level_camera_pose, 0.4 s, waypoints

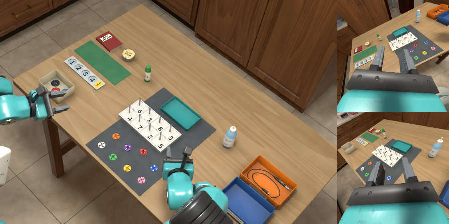R 156 1335 845, -1 26 97, 100 0 1, 44. L -230 1265 982, 86 23 45, 33 43 -84, 39. Camera 1549, 8 79 60, 100 -10 0
R539834461499526597600500501044 L443816496586523545533543416039

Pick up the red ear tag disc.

R523859483477543588597501525044 L461825499596527507496537407031
